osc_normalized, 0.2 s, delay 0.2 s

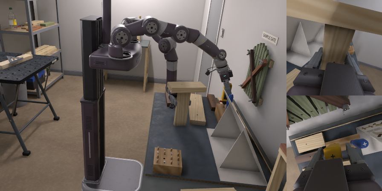R 692 -67 1040, 39 -4 -92, -10 -99 0, 74. L 420 -209 995, 26 -96 2, -97 -26 0, 70. Base. Camera 281 -1456 1572, -6 91 -41, 99 9 6

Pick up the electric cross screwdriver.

[0.003, -0.002, -0.011, 0.000, 0.000, 0.000, -0.58, 0.000, 0.000, 0.000, 0.000, 0.000, 0.000, -0.26, 0.000, 0.000, 0.000]
